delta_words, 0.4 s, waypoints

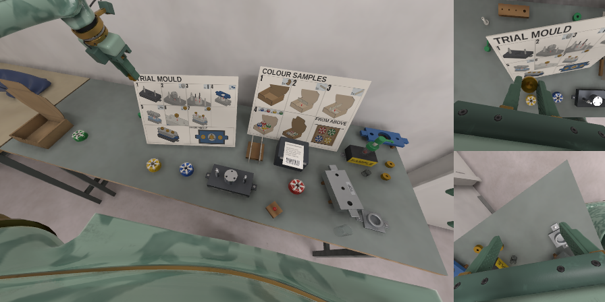R 653 467 119, 0 100 0, -58 0 -81, 102. L -308 281 490, 12 95 27, 90 1 -43, 27. Base. Camera 612, 0 83 56, 100 0 0

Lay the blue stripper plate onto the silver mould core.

R right 0 L right 0 close 27 B509402601
